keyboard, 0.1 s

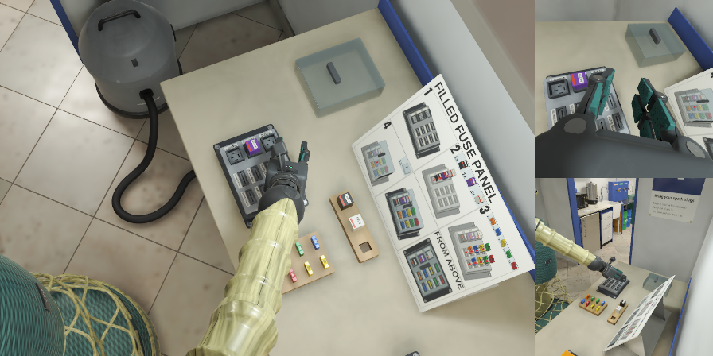R 79 1176 490, 12 65 75, 99 0 -16, 41. Camera 1297, 2 94 34, 100 -2 0

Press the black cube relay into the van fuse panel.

> d8 s5 e4
